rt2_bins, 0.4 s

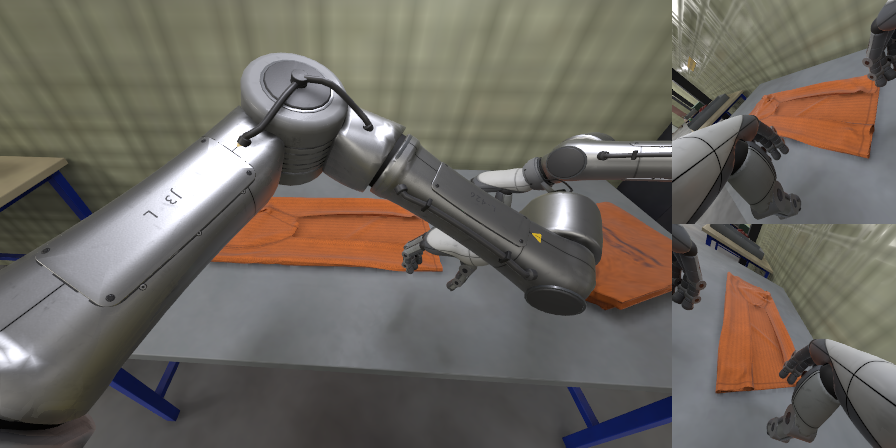R 634 -332 933, 4 4 -100, 65 76 5, 59, tips 12 13 134, 25 88 135, 6 89 135, -12 89 132. L 472 -195 933, 4 4 -100, -65 -76 -6, 59, tips 12 -13 134, 25 -89 135, 7 -89 135, -11 -89 131. Base. Head 0 42. Camera 138 -1 1363, 74 0 -67, 0 -100 0

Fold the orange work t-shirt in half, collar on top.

0 128 128 128 128 128 128 109 128 128 128 128 128 128 128 128 128 128 128 128 128 128 128 128 128 128 109 128 128 128 128 128 128 128 128 128 128 128 128 129 63 154 128 128
